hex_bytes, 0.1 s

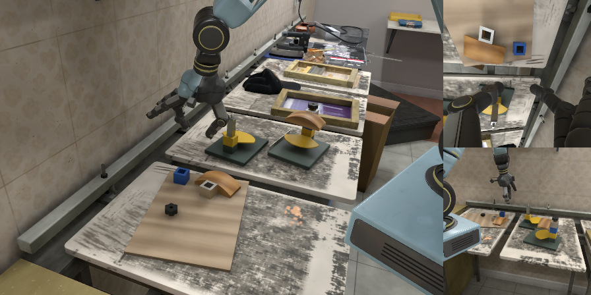R -47 439 884, -11 97 20, -94 -17 29, 51, tips 0 -38 176, 30 125 157, 0 36 178, -30 124 157. Camera 600, 2 49 87, 100 -4 0

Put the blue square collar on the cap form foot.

84A80D80B7DC823989A93800800800800800800800800800800800800
